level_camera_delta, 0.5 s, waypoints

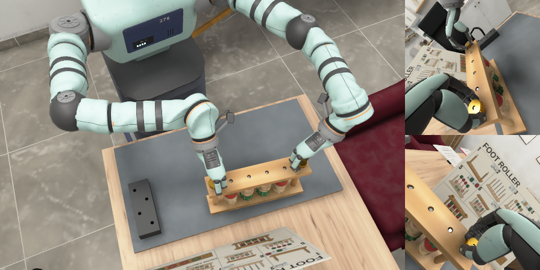R -9 910 398, 1 100 1, 27 0 -96, 13, tips 15 29 103, 18 50 104, 4 60 106. L 208 910 449, 0 100 -1, 83 1 55, 21, tips 13 -24 104, 17 -57 106, 3 -58 105. Camera 1077, -5 86 51, 100 5 0

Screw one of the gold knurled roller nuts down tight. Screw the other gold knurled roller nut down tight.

R496500498499507500510t495493500i500505500m500503500 L502500501500500499506t500504500i499497500m500497500
